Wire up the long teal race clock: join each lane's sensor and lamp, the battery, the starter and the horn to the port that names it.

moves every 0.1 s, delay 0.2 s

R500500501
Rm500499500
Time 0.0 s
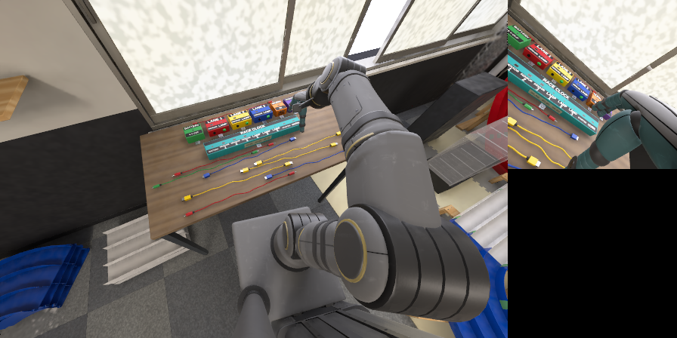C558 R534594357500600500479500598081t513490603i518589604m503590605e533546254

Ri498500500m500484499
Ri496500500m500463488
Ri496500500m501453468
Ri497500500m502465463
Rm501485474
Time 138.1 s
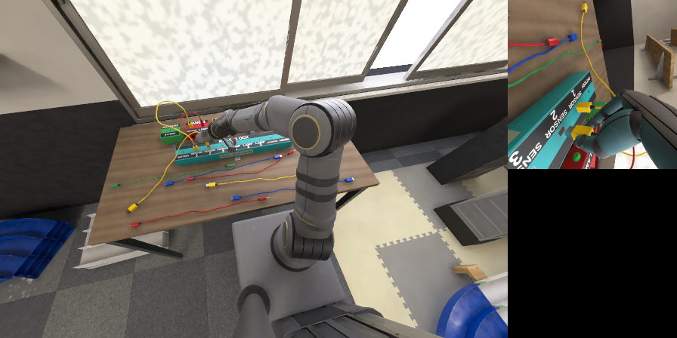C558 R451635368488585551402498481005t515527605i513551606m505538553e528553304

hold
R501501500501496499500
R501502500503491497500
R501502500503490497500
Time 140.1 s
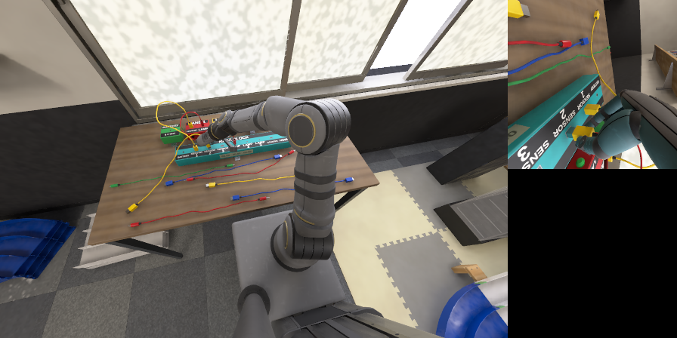C558 R450638368488585552404503473005t513527604i513551606m505538553e527555306

R501501501t502516495i503483494
R501501501500502502500t503526489i505474487m500500501
R502501502500505505500t505535481i508465479m500500501
R503503501500506506500
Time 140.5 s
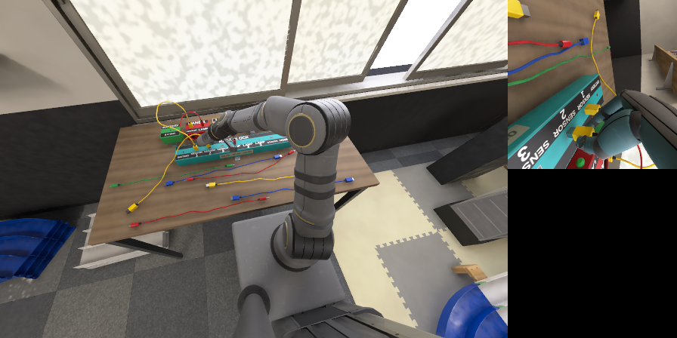C558 R451638368488585552404503473004t513527604i513550606m505538553e528555306

R503505502i508465478m500500499
R502507501
R501508501i508465479
R501508501
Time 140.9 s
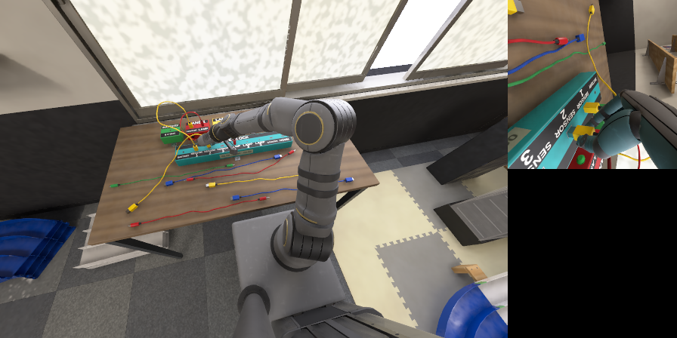C558 R451639368486584553403498478003t513529604i513550606m506538554e531556308

R502509501
R502510502
R502512502
R502513502
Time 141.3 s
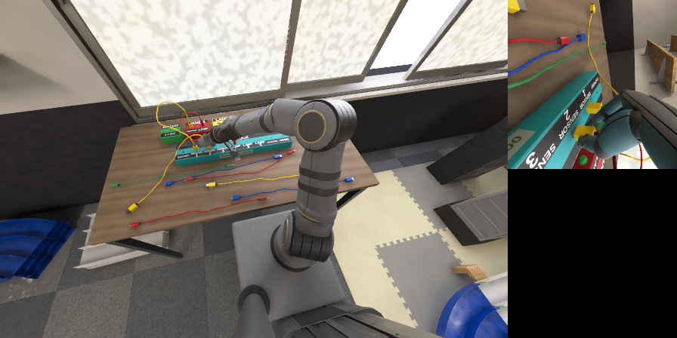C558 R451640368486583553402497478002t512529604i513551606m506538553e532557310

R502514502t506532482i508464477
R502515503
R502515503
R502514503
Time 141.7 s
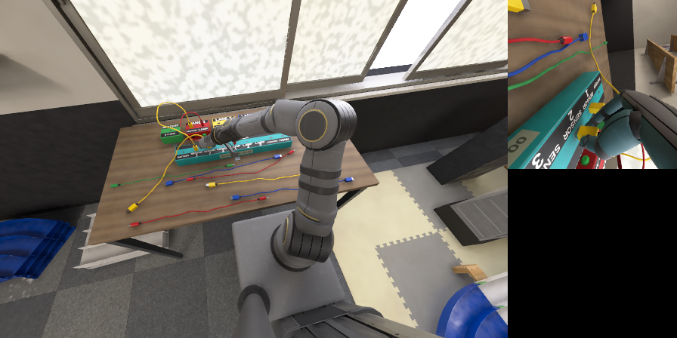C558 R451642368486583554402497478002t509530603i513551606m506538553e533558311

hold
hold
R502505502t509528486i507468482
R501501500500500500500t504512496i503485495
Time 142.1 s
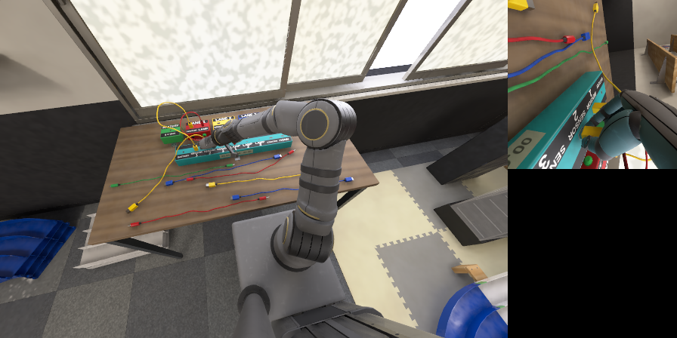C558 R451643369485583554402497478002t507531603i513551606m506538553e534559313

R501497500499500499500t500499500i500499500
R500494501498500499500t500499500i500501500
R499492501497500498500t500498500
R499490501498501498500t500498500i500501499
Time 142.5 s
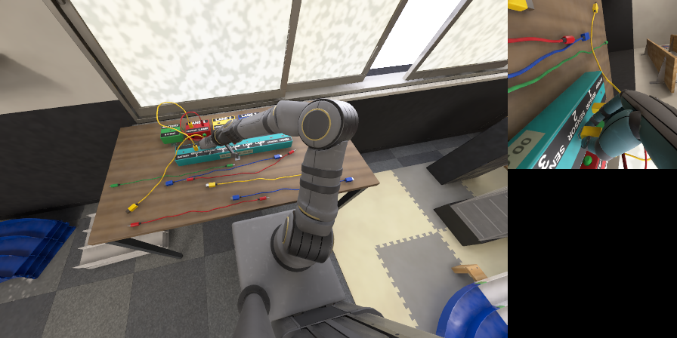C558 R451642368485583554402497478003t507530603i513553606m506538553e535558312

R500492501t500496500i500503499m500500501
Rt503494501i500504499m500500502
Rt504496501i500502500m500499506
Rt504497501m500498506
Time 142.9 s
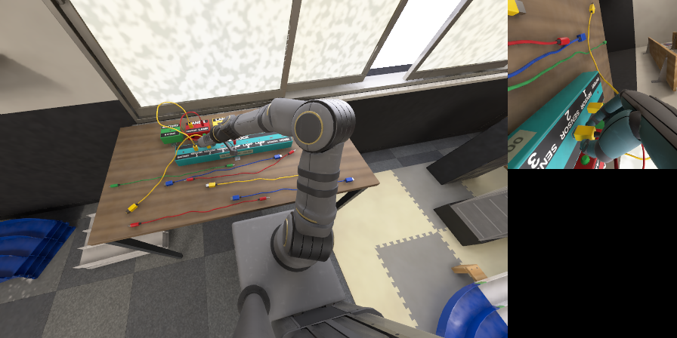C558 R451640368487585552402498479008t507526603i513555606m506538553e531555308

Rm500499506
R500500500499500500500i500499500m500499503
Rt501500500m500500502
R499500500m500501501
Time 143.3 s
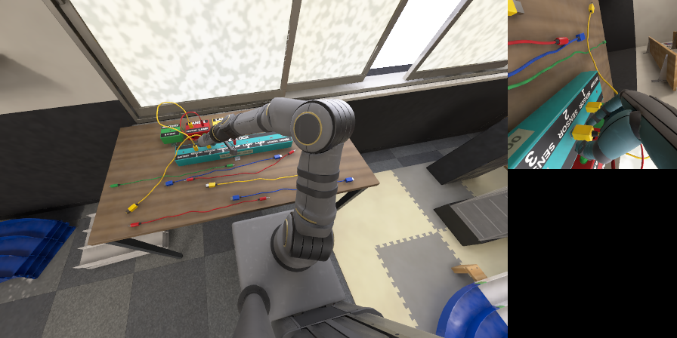C558 R451639368488585552402498479012t511522604i513558606m506536559e530555308

hold
Rm500501501
hold
Rt501502500i500496500
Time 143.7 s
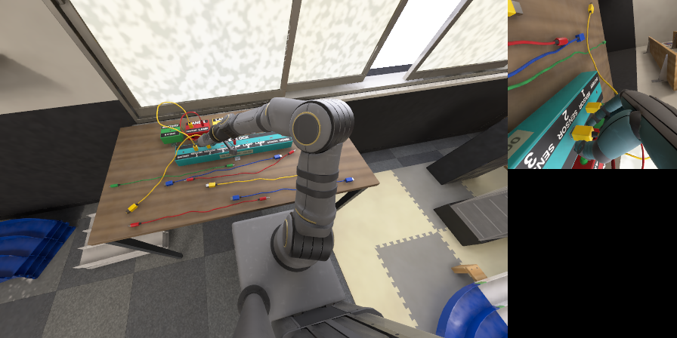C558 R451640368488585551402498479013t512522604i513557606m506536561e530555308

Rt500504500i500494500
Rt500504500i500494499
Rt500504500i500493499
Rt500504500i500499500
Rt500501499i500497499
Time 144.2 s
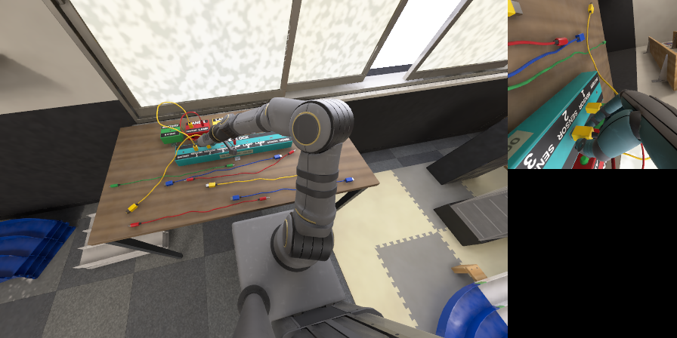C558 R451640368488585551402498479007t512525604i513552606m506537562e530555308

Rt501506498i501492497m500500499
Rt501511496i502487495m500500497
Rt501513496i502486495
Rm500500497
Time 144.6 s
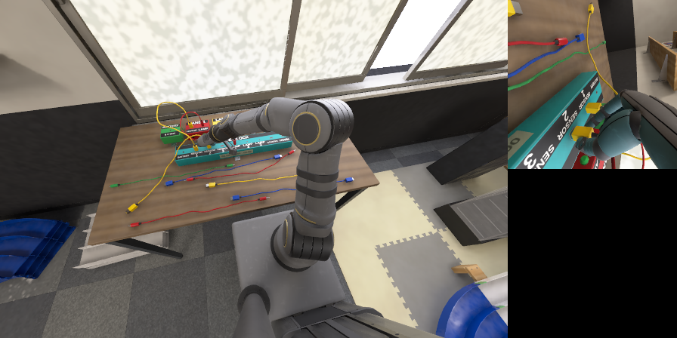C558 R451640368488585551402498479006t513526604i513551605m506537562e530555308

R501499500m500500497
hold
Rm500500497
hold
Rt502516495i503484494m500500498
Rt503527488i505474486m500501498
R502500500t505533483i507468481
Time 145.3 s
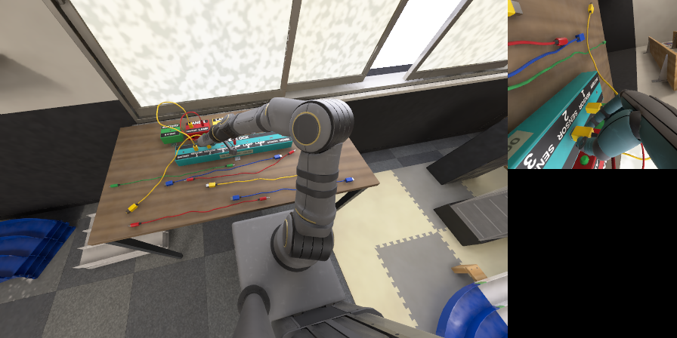C558 R451640368488585551402498479004t513527604i513550605m506537555e530555308

R502501500m500500498
R502503500i507467480
R502505501m500500499
R502507501
R502508501
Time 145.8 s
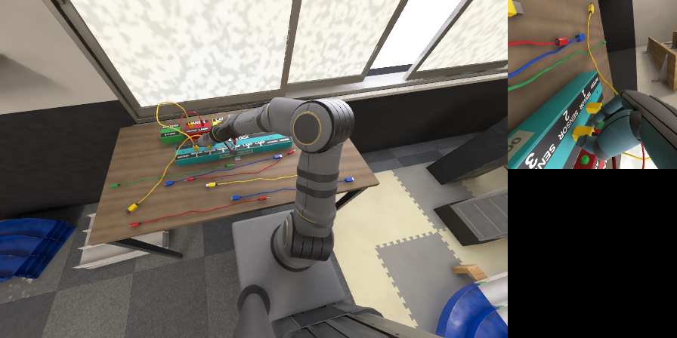C558 R451640368488585551402498479003t513528604i513550605m506537553e530555308

R503510501
R503510502
R503511502
R502512502
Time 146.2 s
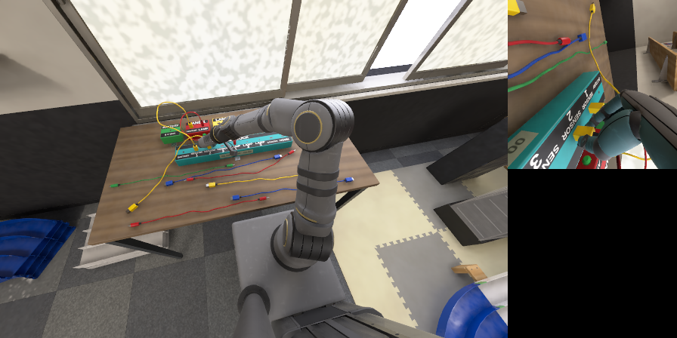C558 R451641368487585551402498479003t512529603i513550605m506538553e531556309

R502513502
hold
hold
hold
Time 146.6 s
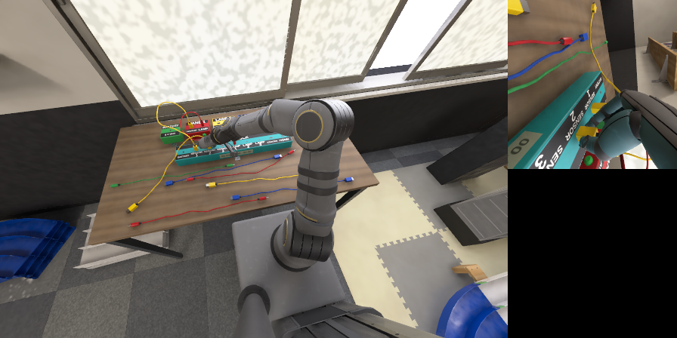C558 R451642368487585551402498479003t510529603i513551605m506538553e531557311

R502504501t506524489i506473486
R501500500t502509497i502490497
R501500500t500499500i500501500
R501500500t500499500
Rt500499500i500501500
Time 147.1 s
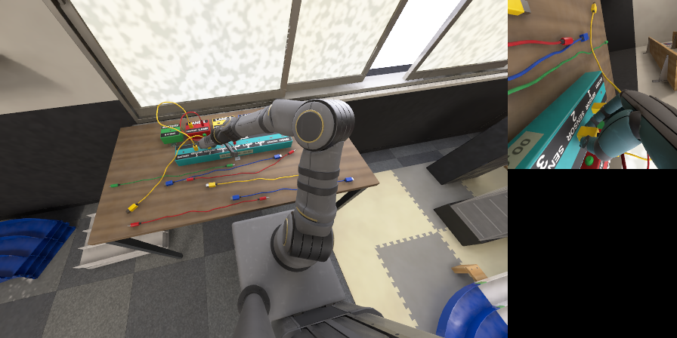C558 R451642368487585551402498479003t509529603i513551605m506538553e532557310

Rt501498500i500501500
Rt501494500i500504499m500500501
Rt502493501i500506500m500500502
Rt503495501i500504500m500498506
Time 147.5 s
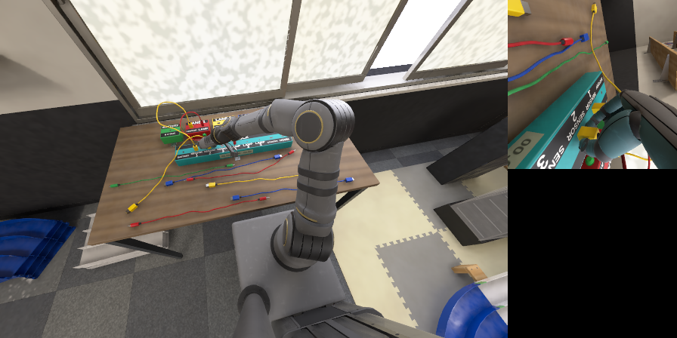C558 R452642367488585551402498479007t509527603i513554606m506538553e531556309

R501498500m500498506
R502492495m499499506
R503484489m499501504
R504474480499500499500m500500502e495480467
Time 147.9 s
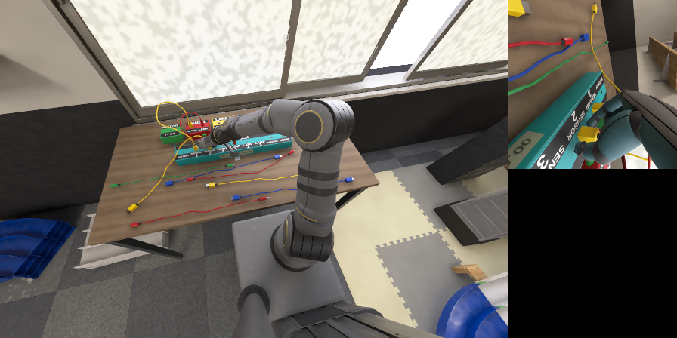C558 R452642367488585551402498479015t512520604i513559605m506536558e531556309

R504467474498501499500m500501502e492476455
R502465468494503499500
R500468465490506498500
R495473465484509498500
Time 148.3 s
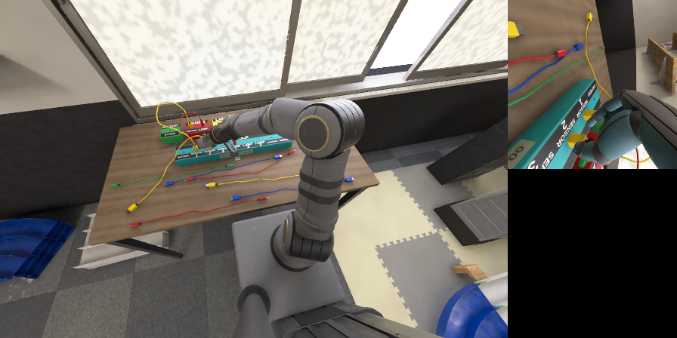C558 R453635362488586550402499480015t512520604i513559605m505536562e530551300

R490479465478513497500
R486485468473515498500
R483492469470517498500
R482498470469518500500
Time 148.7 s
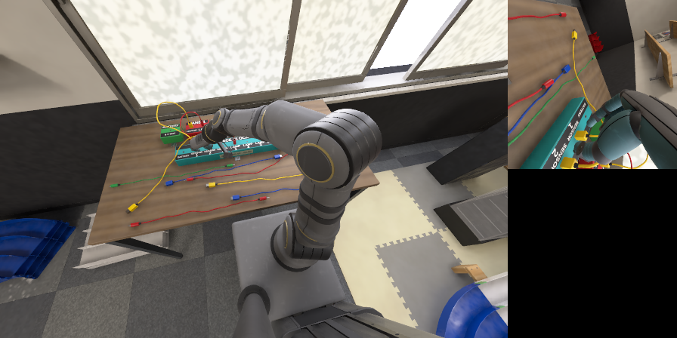C558 R451625350494593537401498489016t512520604i513559605m505537563e526546286

R481503470468519502500
R480506470468519504500
R479508471468519506500
R478510472469519507500
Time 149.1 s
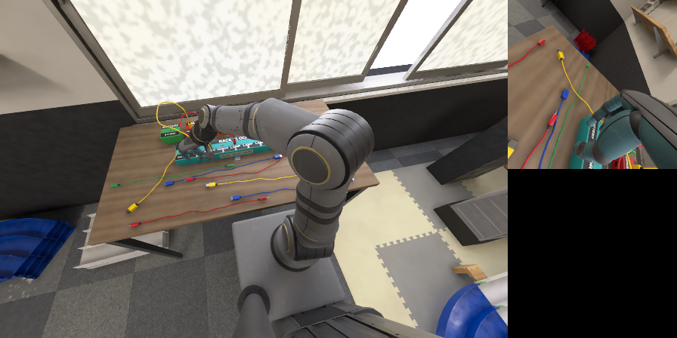C558 R445624338499600503401499510016t512520604i513559605m505537563e525546287

R476512472469519509500
R473513472470519511500
R470514473471519513500
R465516475473519514500
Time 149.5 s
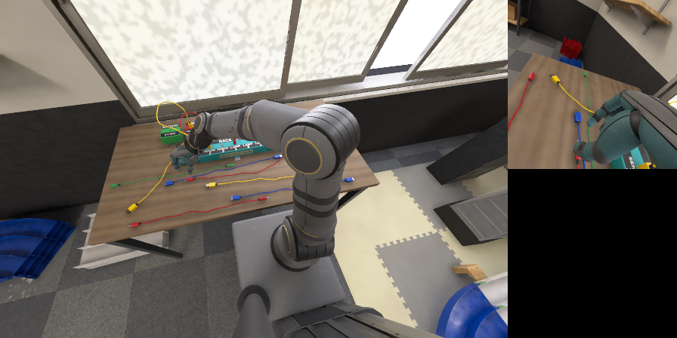C558 R437627327488594468405499533016t512520604i513559605m505537563e523548292

R459518479475518515500
R454520484478517514500
R451520489482515513500e496550563
R450522494486513511500e483550550
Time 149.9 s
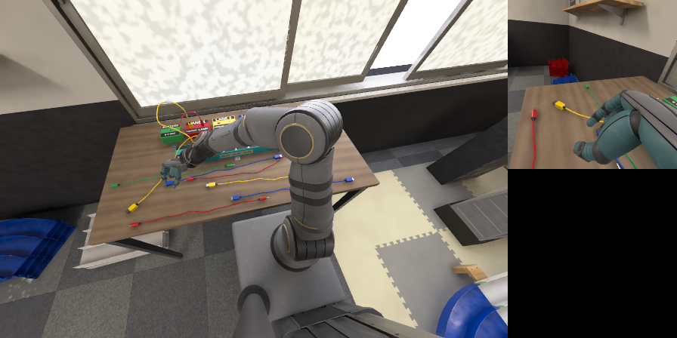C558 R425632317465576445415499553016t512520604i513559605m505537563e522553303

R449525498489511509500e466543530
R453526502492509507500
R460524505495507505500
R474516505
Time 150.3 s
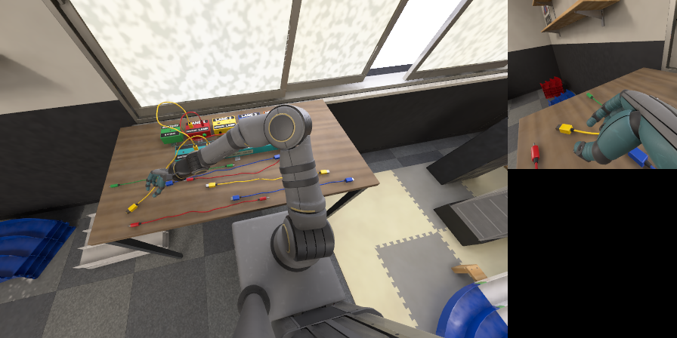C558 R407639313447558438424500565016t512520604i513559605m505537563e517569320

R487508504
hold
hold
hold
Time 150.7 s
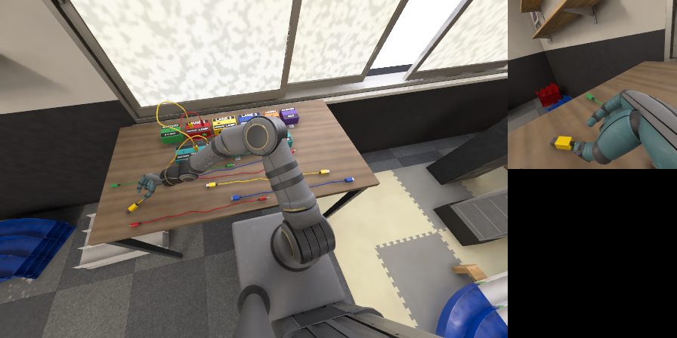C558 R396645314441553439428501570016t512520604i513559605m505537563e506576321

R495503496500498500500i500498500
R490508491500496500500t501502500i500497500
R484513485500494501500t501507499i501492498m500500498
R481516483500493501500t500501500i500498499m500499500
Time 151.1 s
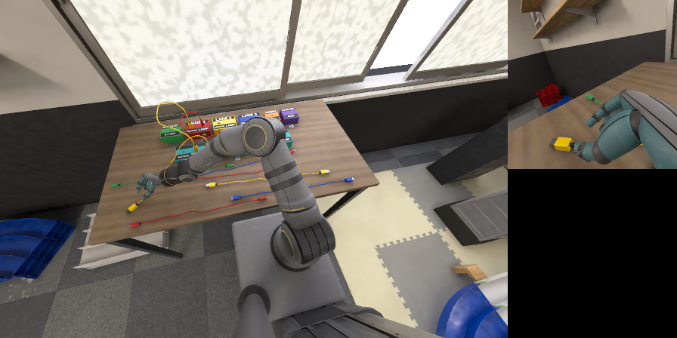C558 R395646314442553439428500569015t512520604i513558606m505537563e506576321

R482517483500493501500t500506499i500493499m500500499e487530508
R485516486500495500500t500498501i499503501m500500501
R491513490500497500500
R494509493
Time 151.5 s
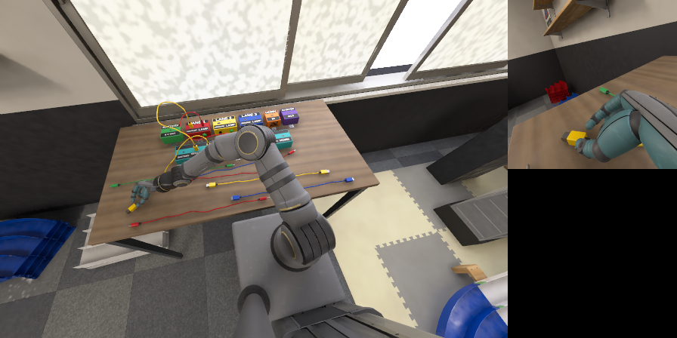C558 R389652308446553434422500563007t513525604i513552604m505537562e501584323

Rt500499500
R499502499
hold
Rt499503500i500498500
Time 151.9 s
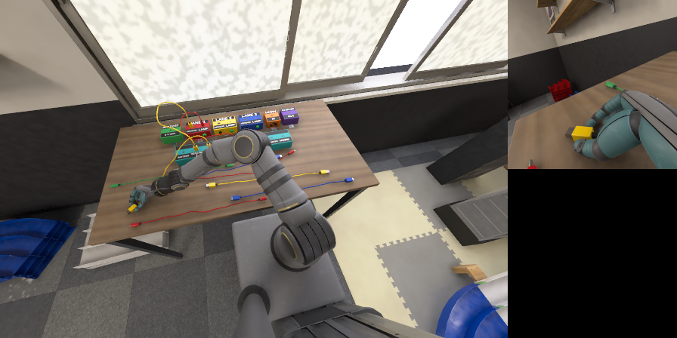C558 R387655306448553433421500562012t513522605i513556605m505537563e498589323

Rt499505500i500496500
Rt499505500
Rt499505500i500495500
Rt499505500i500495500
Rt499502499i500498499
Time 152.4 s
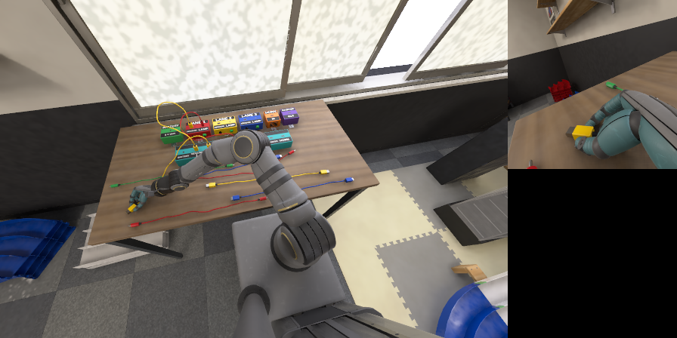C558 R386655306447553433421500562006t514526605i513553606m505537562e498589323

Rt500508497i501492497m500500499
Rt500514495i502486495m500500497
R501498501t501517494i503483494
R501488501m500500497
R501476501m500500497
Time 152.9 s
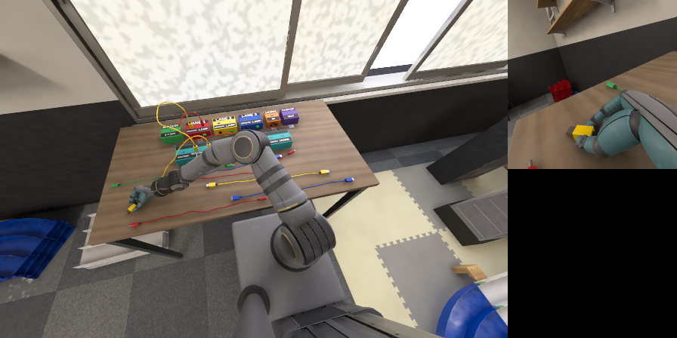C558 R386655306447553433421500562004t514528604i513551605m505537561e498589323

R501466500t500512496i501489496
R501465500t500507498i500493498m500500497
R501474501
R501486500m500500498
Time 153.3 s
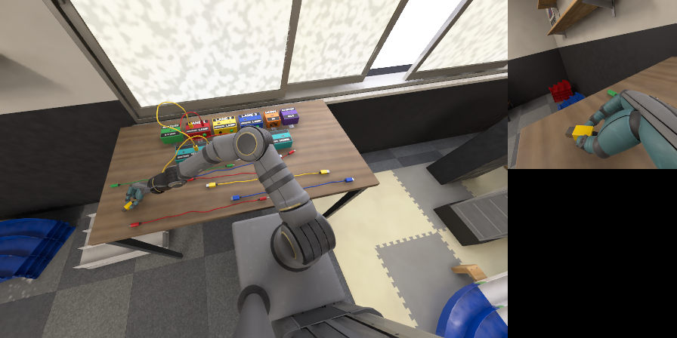C558 R386647306447553433421500562004t513528604i514551605m505537557e500586323

Rt500509497i501491497m500500498
Rt500508498i501492498
Rm500501498
hold
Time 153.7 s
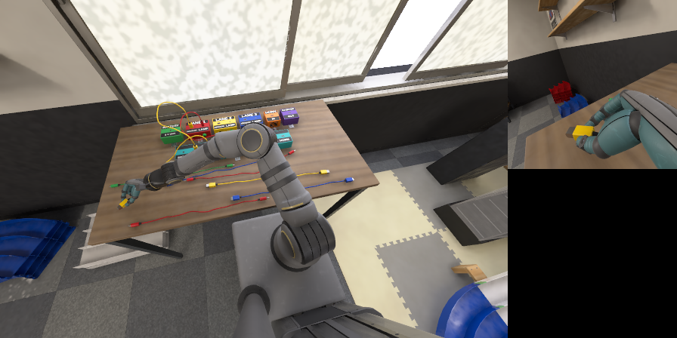C558 R386642306448553433421500562004t513528604i513552605m505537555e502584323

R503499502
R515496507500499500500e509489499
R529493515501498500500e519478497
R547489525503497499500e529465493
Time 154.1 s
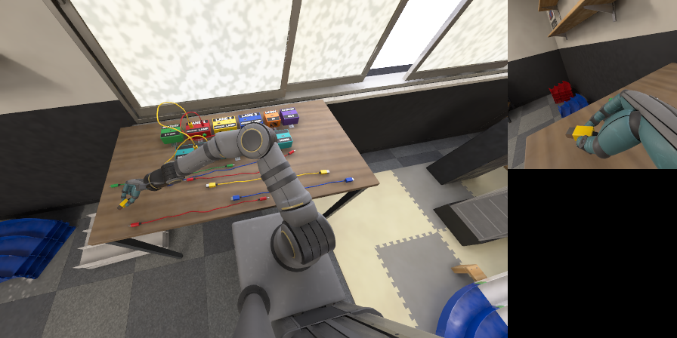C558 R387642306448553433421500562005t513528604i513552606m505538553e502584324

R559487530505496498500i501491497e535459488
R567486534506495496500t501510497i501489496e537456482
R569486535508494495500t501512496i502488495e534458477
R570486536509493494500t501514495i502487495e530461473
